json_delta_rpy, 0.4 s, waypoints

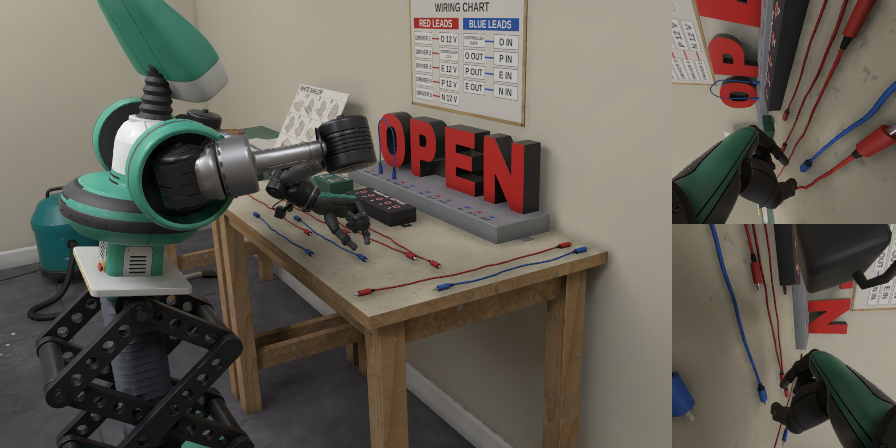R 473 -87 42, 18 -69 -70, 98 20 5, 12, tips 15 28 124, 15 66 125, 7 44 74, -10 40 66, -22 39 60. L 470 266 41, -12 70 -71, -98 -19 -3, 11, tips 15 -28 124, 15 -65 125, 6 -44 74, -10 -40 66, -22 -39 59. Base. Camera -211 -1423 578, 40 86 -31, 89 -44 -6

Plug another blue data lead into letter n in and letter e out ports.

{"right": {"position": {"x": -1.8, "y": -3.9, "z": -28.3}, "rotation": {"roll": 0.0, "pitch": 0.0, "yaw": -0.5}, "grip": 0.13, "thumb": {"thumb_x": -0.6, "thumb_y": -0.7, "thumb_z": 0.0}, "index": {"index_x": -0.1, "index_y": -0.1, "index_z": 0.0}, "middle": {"middle_x": -0.1, "middle_y": 0.0, "middle_z": 0.1}, "ring": {"ring_x": -0.1, "ring_y": 0.0, "ring_z": -0.7}, "little": {"little_x": 0.2, "little_y": 0.0, "little_z": 0.1}}, "left": {"position": {"x": 1.4, "y": -4.6, "z": -27.5}, "thumb": {"thumb_x": 0.0, "thumb_y": -0.1, "thumb_z": 0.0}, "index": {"index_x": -0.5, "index_y": -0.2, "index_z": 0.2}, "middle": {"middle_x": -0.1, "middle_y": -0.2, "middle_z": 0.7}, "ring": {"ring_x": -0.1, "ring_y": 0.6, "ring_z": -0.5}, "little": {"little_x": 0.5, "little_y": 0.0, "little_z": -0.4}}}
